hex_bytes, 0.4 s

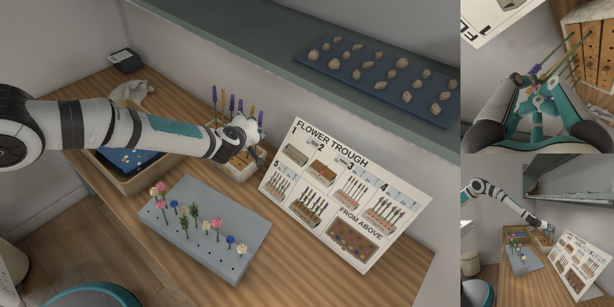R 84 610 638, 38 50 78, -89 -3 45, 25, tips 0 -13 148, -11 3 116, 14 20 147, -13 19 146, 21 7 90. Base. Camera 847, 1 76 65, 100 -2 0

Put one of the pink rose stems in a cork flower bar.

81D7FD80A800800800EF5800800800800800800800800800800800800800800800800800800
